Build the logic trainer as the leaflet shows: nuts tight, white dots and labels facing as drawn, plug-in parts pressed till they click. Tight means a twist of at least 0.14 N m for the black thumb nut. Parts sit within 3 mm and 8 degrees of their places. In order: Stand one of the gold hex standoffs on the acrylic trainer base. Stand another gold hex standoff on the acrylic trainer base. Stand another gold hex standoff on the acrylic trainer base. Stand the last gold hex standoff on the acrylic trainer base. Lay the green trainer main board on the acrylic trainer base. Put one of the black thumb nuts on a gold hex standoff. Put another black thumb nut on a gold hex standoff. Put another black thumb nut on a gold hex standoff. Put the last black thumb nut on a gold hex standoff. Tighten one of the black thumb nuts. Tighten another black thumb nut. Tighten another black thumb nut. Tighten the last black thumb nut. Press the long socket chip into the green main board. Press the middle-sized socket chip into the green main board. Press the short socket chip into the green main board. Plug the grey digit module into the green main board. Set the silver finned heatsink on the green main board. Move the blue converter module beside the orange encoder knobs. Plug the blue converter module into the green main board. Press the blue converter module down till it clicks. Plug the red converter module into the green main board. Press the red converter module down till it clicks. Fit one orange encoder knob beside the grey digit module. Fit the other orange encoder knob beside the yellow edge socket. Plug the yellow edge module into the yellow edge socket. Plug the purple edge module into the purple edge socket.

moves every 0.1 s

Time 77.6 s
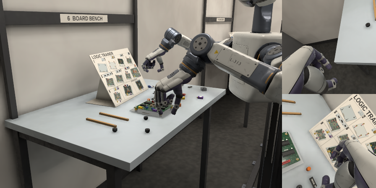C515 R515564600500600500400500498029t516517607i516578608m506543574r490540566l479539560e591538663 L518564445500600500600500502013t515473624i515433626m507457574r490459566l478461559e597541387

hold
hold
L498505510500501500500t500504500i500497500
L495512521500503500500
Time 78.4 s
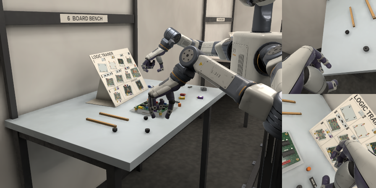C515 R515564600500600500400500498029t516517607i516578608m506543574r490540566l479539560e591538663 L514575465500600500598500481019t515477624i516430626m507457574r490459566l478461559e585550393

L490526545500520500500
L490527545500520500500
L489526545500519501500
L490525544501517501500
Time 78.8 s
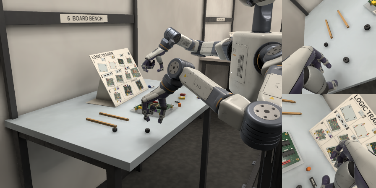C515 R515564600500600500400500498029t516517607i516578608m506543574r490540566l479539560e591538663 L509586483500600500589500454019t515477624i516430626m507457574r490459566l478461559e574559402

L492522537501513500500
L495517527500508500500
L497509514
hold
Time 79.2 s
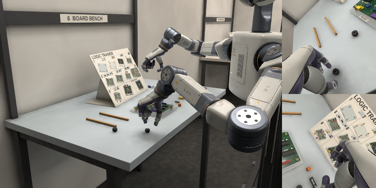C515 R515564600500600500400500498029t516517607i516578608m506543574r490540566l479539560e591538663 L507592493500600500584500445019t515477624i516430626m507457574r490459566l478461559e568565410

hold
hold
L500500500
R500500500 L499501501
L496505503
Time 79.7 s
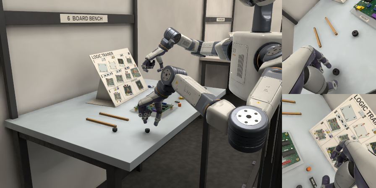C515 R515564600500600500400500498029t516517607i516578608m506543574r490540566l479539560e591538663 L507592493500600500584500446019t515477624i516430626m507457574r490459566l478461559e568565410

L493509504
L493513504e498503503
L495515504
L497515502
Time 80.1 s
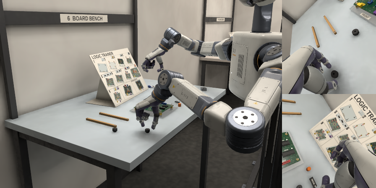C515 R515564600500600500400500498029t516517607i516578608m506543574r490540566l479539560e591538663 L505596494500600500584500446019t515477624i516430626m507457574r490459566l478461559e567566411

L499514501
L500509500
hold
L500500500
